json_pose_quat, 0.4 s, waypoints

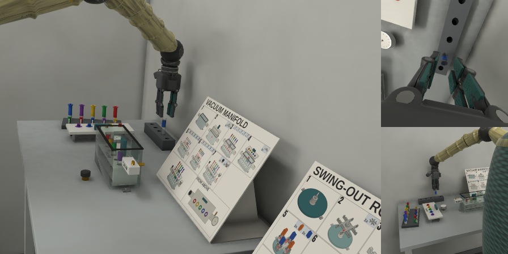R 934 -26 134, -1 1 -100, 99 -14 -1, 30. Camera 124 -1520 576, 51 82 -28, 86 -50 10
{"arm": {"position": [0.934, -0.026, 0.134], "rotation": [0.006, -0.754, -0.656, 0.002], "gripper": 0.030}}

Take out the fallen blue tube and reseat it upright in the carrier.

{"arm": {"position": [0.933, -0.026, 0.107], "rotation": [0.001, -0.754, -0.657, 0.004]}}
